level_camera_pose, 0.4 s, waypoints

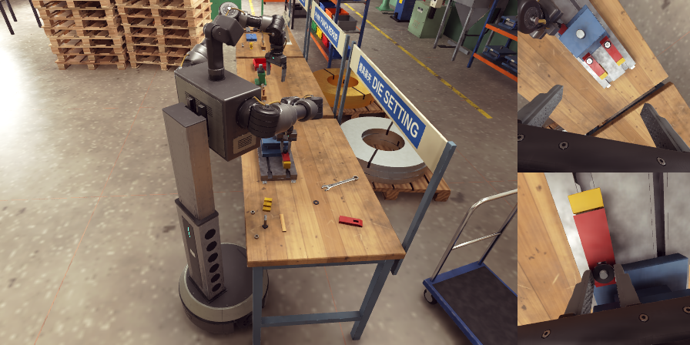R 166 1063 1543, 0 100 0, -100 0 -8, 29. L 104 716 1759, 0 100 0, -65 0 76, 110. Base. Camera 1163, 1 62 78, 100 -1 0
R541766636500600500400500492029 L526679690500600500435500576110 B500500500

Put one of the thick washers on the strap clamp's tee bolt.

R541767636500600500400500492021
